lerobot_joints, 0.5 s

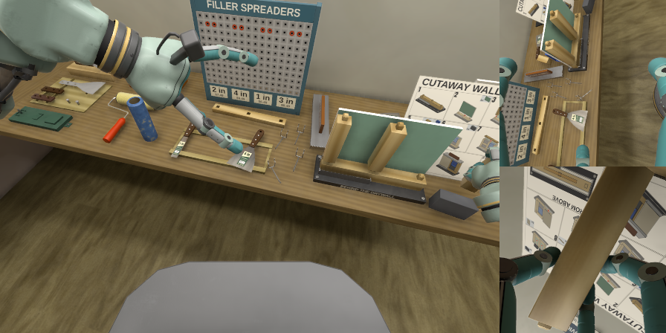R joints 71 74 -117 86 0 -61 60, 530 -684 161, 74 -60 -31, 63 78 0, 38, tips 0 -35 147, 18 15 144, -17 16 143. L joints 78 41 -48 128 -113 90 -111, 423 37 440, 22 -71 -67, -97 -20 -10, 142, tips 0 82 147, 71 -41 147, -71 -41 147. Torso joints 461. Base. Head 0 52. Camera 102 -2 690, 62 0 -79, 0 -100 0
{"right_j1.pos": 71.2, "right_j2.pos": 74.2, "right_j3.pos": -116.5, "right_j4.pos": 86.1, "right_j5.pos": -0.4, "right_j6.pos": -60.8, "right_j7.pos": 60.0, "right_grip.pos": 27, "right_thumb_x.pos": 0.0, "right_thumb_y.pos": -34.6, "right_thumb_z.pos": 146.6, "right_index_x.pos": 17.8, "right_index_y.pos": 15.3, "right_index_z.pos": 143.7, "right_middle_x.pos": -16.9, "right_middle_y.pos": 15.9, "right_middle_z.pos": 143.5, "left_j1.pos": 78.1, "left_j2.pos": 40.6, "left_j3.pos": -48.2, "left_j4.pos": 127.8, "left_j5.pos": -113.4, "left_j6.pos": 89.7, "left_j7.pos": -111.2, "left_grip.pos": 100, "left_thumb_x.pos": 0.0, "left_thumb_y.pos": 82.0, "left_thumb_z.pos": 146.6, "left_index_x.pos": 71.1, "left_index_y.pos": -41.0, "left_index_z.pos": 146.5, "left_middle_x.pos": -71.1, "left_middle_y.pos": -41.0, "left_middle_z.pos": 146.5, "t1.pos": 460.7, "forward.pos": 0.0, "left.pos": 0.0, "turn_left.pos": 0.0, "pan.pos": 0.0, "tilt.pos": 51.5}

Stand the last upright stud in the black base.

{"right_j1.pos": 75.5, "right_j2.pos": 82.1, "right_j3.pos": -113.9, "right_j4.pos": 108.2, "right_j5.pos": -4.5, "right_j6.pos": -58.4, "right_j7.pos": 45.1, "right_grip.pos": 17, "right_thumb_x.pos": 0.0, "right_thumb_y.pos": -18.4, "right_thumb_z.pos": 141.5, "right_index_x.pos": 14.0, "right_index_y.pos": 6.5, "right_index_z.pos": 140.8, "right_middle_x.pos": -14.8, "right_middle_y.pos": 4.9, "right_middle_z.pos": 140.5, "left_j1.pos": 78.1, "left_j2.pos": 40.5, "left_j3.pos": -48.3, "left_j4.pos": 127.7, "left_j5.pos": -113.5, "left_j6.pos": 89.7, "left_j7.pos": -111.3, "left_grip.pos": 100, "left_thumb_x.pos": 0.0, "left_thumb_y.pos": 82.0, "left_thumb_z.pos": 146.6, "left_index_x.pos": 71.1, "left_index_y.pos": -41.0, "left_index_z.pos": 146.5, "left_middle_x.pos": -71.1, "left_middle_y.pos": -41.1, "left_middle_z.pos": 146.5, "t1.pos": 460.7, "forward.pos": 0.0, "left.pos": 0.1, "turn_left.pos": 0.0, "pan.pos": -0.1, "tilt.pos": 51.5}
